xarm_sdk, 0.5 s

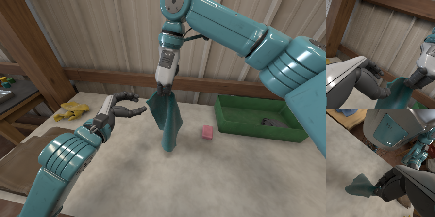R 505 -56 342, 42 -8 -90, -79 45 -41, 0, tips 17 42 123, 22 57 125, 5 55 124. L 469 44 319, 49 -82 -31, -87 -47 -14, 39, tips 15 -20 124, 21 -74 125, 4 -74 125. Base. Head -5 42. Camera 148 -7 579, 74 -6 -67, -9 -100 0
right.set_servo_cartesian([505.2, -55.6, 342.5, -155.6, 7.1, -116.3])
right.set_gripper_position(0)
right.move_thumb(16.8, 42.5, 122.6)
right.move_index(21.7, 57.5, 125.4)
right.move_middle(4.6, 55.4, 123.7)
left.set_servo_cartesian([468.7, 43.7, 319.4, -155.5, -70.3, -85.1])
left.set_gripper_position(345)
left.move_thumb(14.7, -19.7, 124.5)
left.move_index(21.1, -73.6, 125.3)
left.move_middle(4.1, -73.6, 125.3)
base.move(0.0, 0.0, 0.0)
head.move(-5.0, 42.0)

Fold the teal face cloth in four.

right.set_servo_cartesian([505.2, -55.6, 342.5, -155.6, 7.1, -116.2])
right.move_thumb(17.3, 56.0, 117.3)
right.move_index(20.4, 44.5, 120.3)
right.move_middle(4.7, 52.3, 122.2)
left.set_servo_cartesian([491.0, 18.5, 309.2, -155.6, -70.3, -85.2])
left.set_gripper_position(334)
left.move_thumb(14.7, -20.7, 124.5)
left.move_index(21.1, -74.2, 125.3)
left.move_middle(4.1, -73.4, 125.3)
base.move(0.0, 0.1, 0.0)
